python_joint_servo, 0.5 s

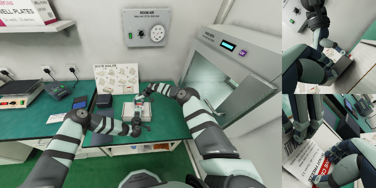R joints 96 12 35 50 -3 -45 -80, 614 -79 876, -5 3 -100, 25 97 1, 44, tips 13 11 105, 18 68 106, 4 66 105, -10 68 102. L joints 86 3 46 97 -19 80 -69, 539 -70 891, 63 -11 -76, -74 19 -64, 1, tips 13 -34 105, 18 -48 106, 4 -47 105, -11 -44 102. Torso joints 757. Base. Camera 132 -15 1492, 69 -12 -71, -17 -99 0
right.servo_j([1.668, 0.201, 0.605, 0.870, -0.056, -0.790, -1.401])
right.gripper.move(0.044)
right.move_thumb(0.013, 0.011, 0.105)
right.move_index(0.018, 0.068, 0.106)
right.move_middle(0.004, 0.066, 0.105)
right.move_ring(-0.010, 0.068, 0.102)
left.servo_j([1.503, 0.049, 0.804, 1.690, -0.328, 1.388, -1.206])
left.gripper.move(0.001)
left.move_thumb(0.013, -0.034, 0.105)
left.move_index(0.018, -0.048, 0.106)
left.move_middle(0.004, -0.047, 0.105)
left.move_ring(-0.011, -0.044, 0.102)
torso.move(0.757)
base.move(0.000, 0.000, 0.000)

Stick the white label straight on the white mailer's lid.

right.servo_j([1.643, 0.191, 0.604, 0.837, -0.053, -0.805, -1.401])
right.gripper.move(0.046)
right.move_thumb(0.011, 0.013, 0.104)
right.move_middle(0.003, 0.075, 0.107)
right.move_ring(-0.011, 0.069, 0.102)
left.servo_j([1.501, 0.052, 0.809, 1.686, -0.325, 1.382, -1.208])
left.gripper.move(0.029)
left.move_thumb(0.013, -0.017, 0.104)
left.move_index(0.018, -0.058, 0.106)
left.move_middle(0.004, -0.058, 0.105)
left.move_ring(-0.011, -0.057, 0.102)
